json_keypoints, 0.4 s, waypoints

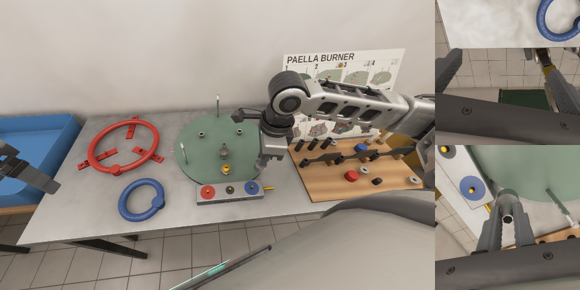R 301 -241 958, -1 0 -100, 88 -47 -1, 15. L 366 254 1066, 0 0 -100, -50 -87 0, 110. Base. Head -22 52. Camera 110 -28 1341, 58 -23 -78, -37 -93 0
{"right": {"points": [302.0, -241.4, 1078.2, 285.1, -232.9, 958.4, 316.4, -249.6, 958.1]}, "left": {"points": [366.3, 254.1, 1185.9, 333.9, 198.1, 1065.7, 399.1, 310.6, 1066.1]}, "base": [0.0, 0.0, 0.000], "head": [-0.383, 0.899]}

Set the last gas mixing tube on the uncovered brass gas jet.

{"right": {"points": [350.0, -163.5, 1070.6, 336.0, -156.4, 950.7, 362.5, -169.4, 950.5]}, "left": {"points": [366.0, 254.4, 1185.7, 333.7, 198.3, 1065.6, 398.8, 310.8, 1065.8]}}
